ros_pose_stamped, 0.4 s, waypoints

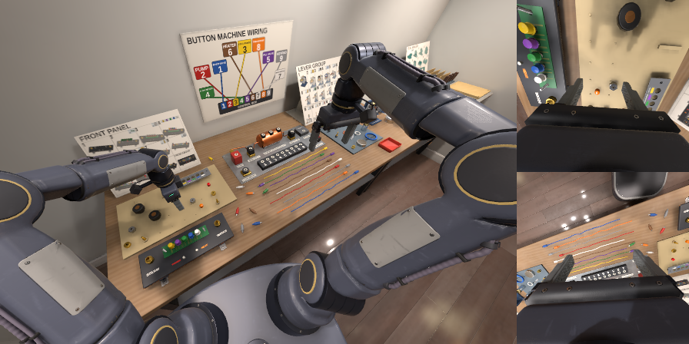R 381 -366 355, 0 0 -100, 0 100 0, 110. L 496 168 110, -1 0 -100, 97 24 -1, 72. Base. Camera 47 -24 704, 62 -20 -76, -31 -95 0
right_pose: {position: {x: 0.3808, y: -0.3664, z: 0.3551}, orientation: {x: 0.000, y: -1.000, z: -0.001, w: 0.001}}
right_gripper: {position: 0.1100}
left_pose: {position: {x: 0.4961, y: 0.1680, z: 0.1096}, orientation: {x: -0.616, y: -0.788, z: 0.003, w: 0.003}}
left_gripper: {position: 0.0720}
base: {forward: 0.0000, left: 0.0000, turn_left: 0.000}

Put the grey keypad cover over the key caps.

right_pose: {position: {x: 0.3806, y: -0.3666, z: 0.3552}, orientation: {x: 0.000, y: -1.000, z: 0.000, w: 0.001}}
left_pose: {position: {x: 0.6523, y: 0.1258, z: 0.1003}, orientation: {x: -0.613, y: -0.790, z: 0.001, w: -0.001}}
